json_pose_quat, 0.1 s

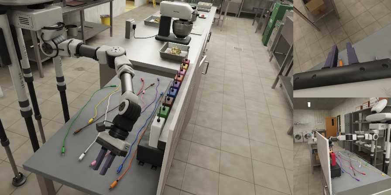R 753 -466 103, -18 -68 -71, -95 32 -6, 23. Base. Camera 1002 -885 717, -22 81 -55, 95 31 9
{"arm": {"position": [0.753, -0.466, 0.103], "rotation": [0.291, 0.531, -0.757, 0.245], "gripper": 0.023}, "base": [0.000, 0.000, 0.000]}

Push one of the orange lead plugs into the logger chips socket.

{"arm": {"position": [0.769, -0.437, 0.078], "rotation": [0.228, 0.574, -0.764, 0.185]}}
